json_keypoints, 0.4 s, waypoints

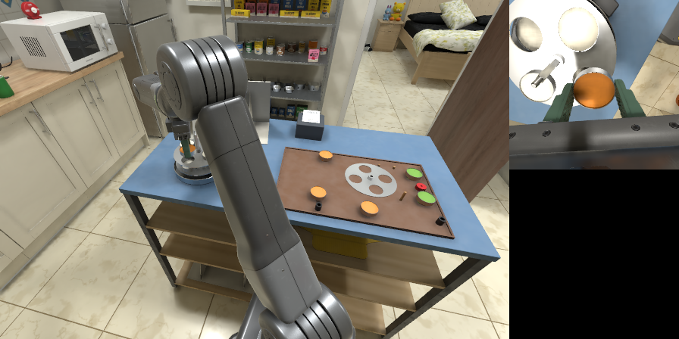R 430 483 138, 0 -1 -100, -83 -56 1, 52. Base. Camera -91 34 616, 70 28 -66, 37 -93 0
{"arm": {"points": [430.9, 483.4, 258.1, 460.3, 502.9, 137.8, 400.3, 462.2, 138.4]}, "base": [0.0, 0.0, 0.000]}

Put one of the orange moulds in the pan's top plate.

{"arm": {"points": [437.5, 498.3, 237.9, 463.0, 515.9, 117.8, 411.2, 480.7, 118.0]}, "base": [0.0, -0.1, 0.000]}
